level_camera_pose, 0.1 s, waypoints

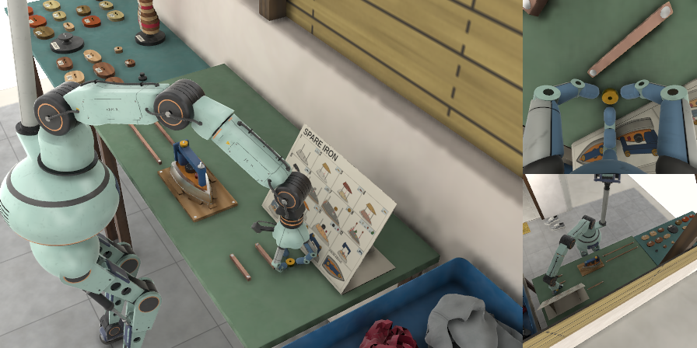R 74 1239 1147, -1 100 0, 62 1 78, 35, tips 0 -26 133, 22 13 133, -22 12 133. Base. Camera 1246, 0 63 78, 100 0 0
R518810537499600500562501578035t500500500i500500500m500500500 B500500500

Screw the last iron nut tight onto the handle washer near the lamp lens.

R519811537500600500563500578034m501499500 B499500500
